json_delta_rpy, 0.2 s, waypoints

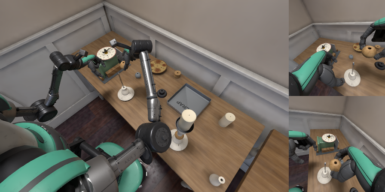R 542 9 304, -27 33 -91, 79 61 -1, 38, tips 15 19 124, 23 72 125, 6 71 125, -11 43 56, -22 42 51. L 472 118 275, 21 -36 -91, -87 -49 0, 40, tips 15 -9 124, 15 -84 126, 6 -44 74, -10 -40 66, -21 -39 59. Base. Camera 174 -375 794, 42 33 -84, 51 -86 -8

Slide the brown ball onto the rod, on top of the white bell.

{"right": {"position": {"x": 8.5, "y": 28.1, "z": -21.0}, "rotation": {"roll": 0.5, "pitch": -0.5, "yaw": 10.0}, "grip": 0.24, "thumb": {"thumb_x": 2.4, "thumb_y": 31.0, "thumb_z": -9.0}, "index": {"index_x": -1.5, "index_y": -17.4, "index_z": -4.5}, "middle": {"middle_x": -0.2, "middle_y": -14.0, "middle_z": -5.0}, "ring": {"ring_x": -0.2, "ring_y": 0.3, "ring_z": -0.1}, "little": {"little_x": 0.4, "little_y": 0.0, "little_z": -0.1}}, "left": {"position": {"x": -0.2, "y": 0.0, "z": 0.1}, "rotation": {"roll": -0.1, "pitch": 0.0, "yaw": 0.0}, "thumb": {"thumb_x": 0.3, "thumb_y": 0.1, "thumb_z": -0.1}, "index": {"index_x": 0.0, "index_y": -0.2, "index_z": 0.0}, "middle": {"middle_x": 0.0, "middle_y": 0.0, "middle_z": 0.1}, "ring": {"ring_x": 0.0, "ring_y": 0.0, "ring_z": -0.5}, "little": {"little_x": 0.2, "little_y": 0.0, "little_z": 0.0}}, "base": {"forward": 0.0, "left": 0.2, "turn_left": 0.0}}
